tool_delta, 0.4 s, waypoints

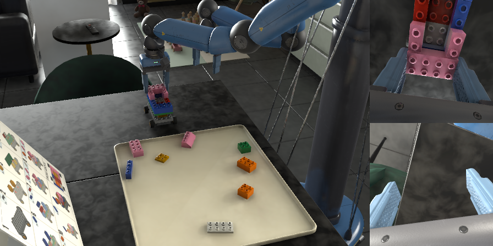R 76 702 1529, -1 100 0, 70 1 -71, 94. L -107 693 1332, 0 100 0, -96 0 -27, 62. Base. Camera 1542, -1 53 85, 100 1 0

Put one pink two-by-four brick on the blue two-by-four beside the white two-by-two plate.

R500500500 L503498518500500500490 B500500500
